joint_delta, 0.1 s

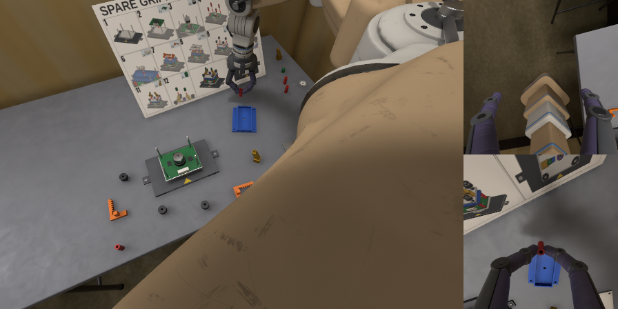R joints 89 61 -118 69 -61 9 -115, 373 -544 64, 0 0 -100, -81 -58 0, 6, tips 0 -11 145, 0 11 146. L joints 135 61 -137 126 -73 12 -73, 301 394 217, 0 0 -100, 75 -66 0, 126, tips 0 75 146, 0 -74 147. Torso joints 517. Base. Head -54 60. Camera 59 -55 619, 29 -41 -87, -81 -59 0

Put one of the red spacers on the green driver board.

R513487535602461452606494t500512495i500481491 B500500500 E501500
